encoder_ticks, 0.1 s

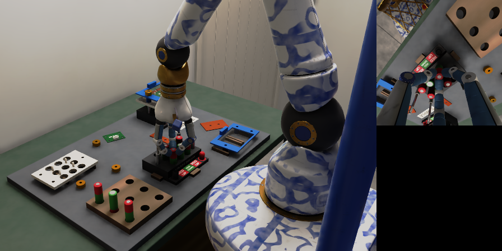R joints -5 16 -6 132 3 33 -18, 388 2 87, -1 0 -100, 97 26 -1, 11, tips 0 -14 145, 12 7 145, -11 6 145. Torso joints 516. Base. Camera -161 666 630, 53 -70 -48, -79 -61 2
1989,2226,1985,3548,2082,2423,1847,11,0,-14,145,12,7,145,-11,6,145,516,0,0,2048

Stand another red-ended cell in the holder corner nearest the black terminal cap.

1989,2226,1985,3547,2082,2426,1847,12,0,6,133,-15,-9,124,17,-9,123,516,0,0,2048
